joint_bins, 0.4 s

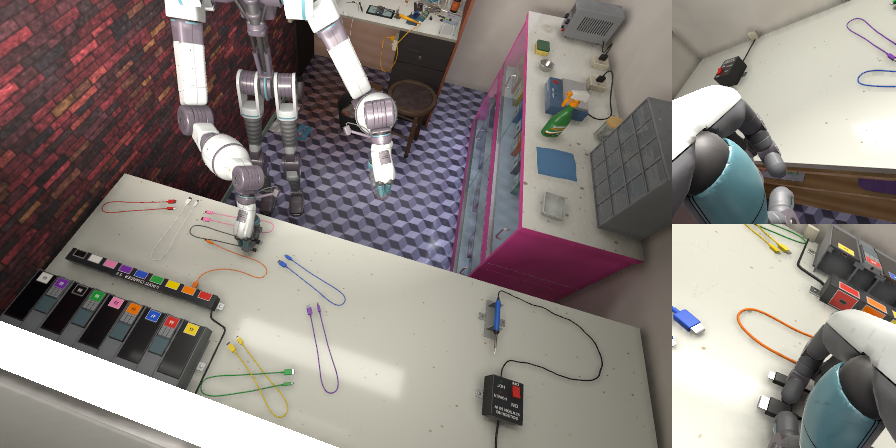R joints 39 4 -41 83 -5 -81 61, 740 60 2, 4 10 -99, 95 -32 0, 2, tips 24 41 133, 27 72 135, 8 54 92. L joints 24 31 11 113 21 -97 18, 620 482 201, 0 1 -100, -94 -34 -1, 2, tips 24 -42 133, 27 -75 135, 9 -54 93. Torso joints 567. Base. Camera 1285 329 1102, -50 2 -86, -4 100 5

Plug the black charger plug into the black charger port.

128 128 128 129 128 127 128 0 128 134 126 129 123 125 128 128 124 128 128 128 128 128 128 128 5 128 128 128 128 128 128 128 128 128 128 128 128 128
